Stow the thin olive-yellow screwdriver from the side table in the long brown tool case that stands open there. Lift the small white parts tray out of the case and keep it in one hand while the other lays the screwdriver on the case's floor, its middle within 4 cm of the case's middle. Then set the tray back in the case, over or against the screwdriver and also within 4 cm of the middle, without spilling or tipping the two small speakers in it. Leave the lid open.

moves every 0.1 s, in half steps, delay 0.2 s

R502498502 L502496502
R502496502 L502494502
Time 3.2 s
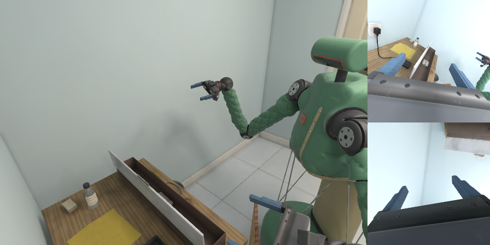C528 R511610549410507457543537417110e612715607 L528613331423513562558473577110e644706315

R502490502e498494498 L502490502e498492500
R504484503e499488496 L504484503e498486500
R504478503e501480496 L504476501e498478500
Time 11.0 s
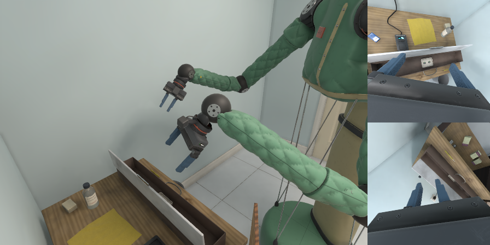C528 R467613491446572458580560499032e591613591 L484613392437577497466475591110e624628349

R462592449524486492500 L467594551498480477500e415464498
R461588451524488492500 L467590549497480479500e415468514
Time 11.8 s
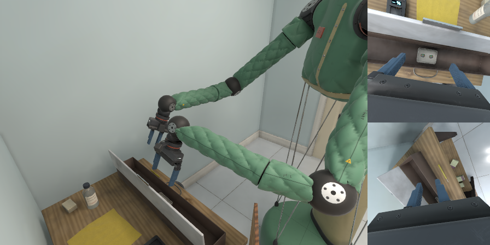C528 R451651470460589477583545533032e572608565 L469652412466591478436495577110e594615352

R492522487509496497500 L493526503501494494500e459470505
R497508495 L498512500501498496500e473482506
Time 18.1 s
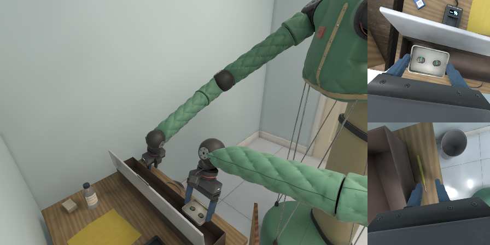C528 R448681464478595523573500568032e551588531 L503655373474593476432500573089e613581306

R476490520
R490494513
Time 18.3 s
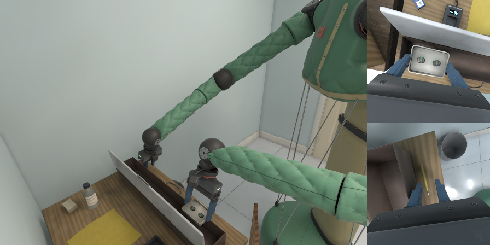C528 R443680468478595524574500568032e550585530 L503655373474593476432500573089e613581306

hold
hold
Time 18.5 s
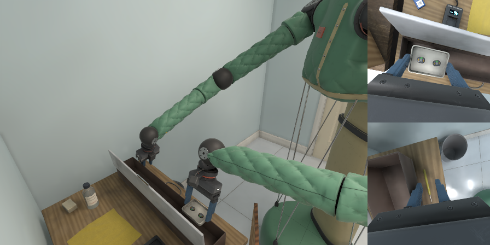C528 R440679469478595524574500568032e549584529 L503656372474593476432500573089e613581306

R500504502502500500486
R496512499
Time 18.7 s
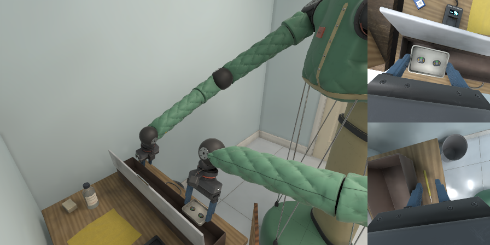C528 R440679469478595524574500568032e549584529 L503655372474593476432500573089e613581305

R498520498
R500524500
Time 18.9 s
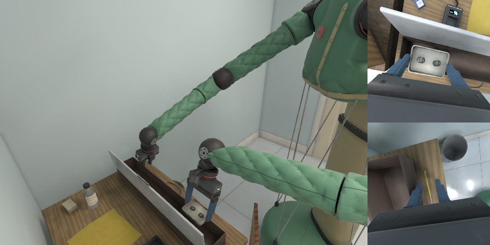C528 R440681469478594524574499568032e549584527 L503655373474593476432500573089e613581305

R502522502
R504514503
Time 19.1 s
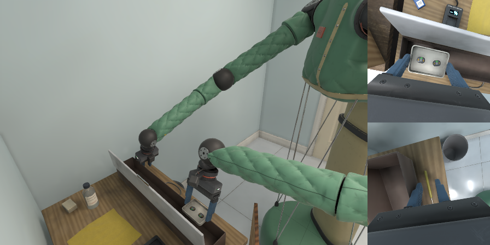C528 R439683469478594524574499568032e549584524 L503655373474593476432500573089e613581306

hold
R506498503
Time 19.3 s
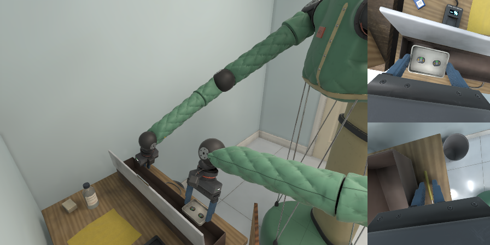C528 R439686469478594525574499568018e550584520 L503656372474593476432500573089e613581306

R506494503
hold
